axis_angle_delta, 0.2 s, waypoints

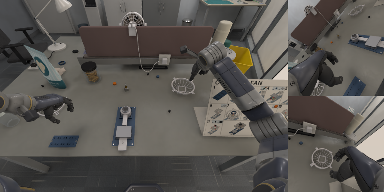R 630 -259 209, 13 9 -99, 85 -52 6, 39, tips 15 20 124, 24 74 125, 6 74 125, -10 40 66, -21 39 60. L 410 346 173, 0 0 -100, -91 42 0, 50, tips 15 -14 124, 23 -79 125, 6 -79 125, -10 -40 66, -21 -39 59. Base. Head 0 48. Camera 112 0 626, 67 0 -74, 0 -100 0

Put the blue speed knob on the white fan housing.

right position: 4.4 0.5 -2.9; rotation: 0.18 0.00 -0.98 14.3; gripper: 3.9; thumb: 0.0 -0.1 0.0; index: 0.0 0.0 0.0; middle: 0.0 0.0 0.0; ring: 0.0 0.0 0.0; little: 0.0 0.0 0.0
left position: 0.0 0.0 0.0; rotation: 0.31 0.01 -0.95 0.2; thumb: 0.0 0.0 0.0; index: 0.0 0.0 0.0; middle: 0.0 0.0 0.0; ring: 0.0 0.0 0.0; little: 0.0 0.0 0.0
base: 0.0 0.0 0.0
head: -0.1 0.0
